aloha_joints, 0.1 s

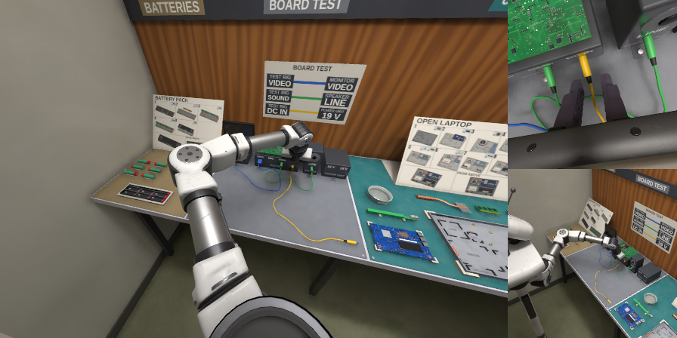R joints -45 102 94 94 97 67 -48, 873 -29 79, 42 -4 -91, -9 -100 0, 23. Torso joints 559. Base. Camera 253 19 557, 74 17 -65, 22 -98 0
[-0.785, 1.772, 1.644, 1.645, 1.694, 1.177, -0.835, 0.21, 0.559, 0.000, 0.000, 0.000]

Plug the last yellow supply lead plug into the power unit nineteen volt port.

[-0.853, 1.791, 1.575, 1.775, 1.616, 1.178, -0.679, 0.27, 0.559, 0.000, 0.000, 0.000]
